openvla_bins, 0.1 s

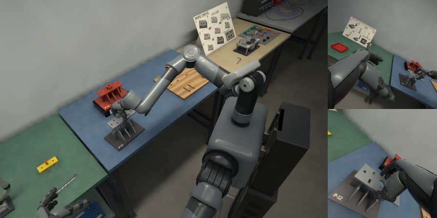R -232 44 1142, 2 67 74, -74 -49 46, 49, tips 17 13 124, 26 79 125, 6 79 125, -14 43 56. L -296 277 659, 29 -23 93, 96 9 -28, 96, tips 17 13 122, 29 -106 123, 6 -107 125, -18 -107 121. Base. Camera 954, -4 -71 -70

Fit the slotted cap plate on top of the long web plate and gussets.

127 134 133 129 128 129 92 128 128 128 128 128 128 128 128 128 128 128 128 128 128 128 128 128 128 255 128 128 128 128 128 128 128 128 128 128 128 128 128 128 128
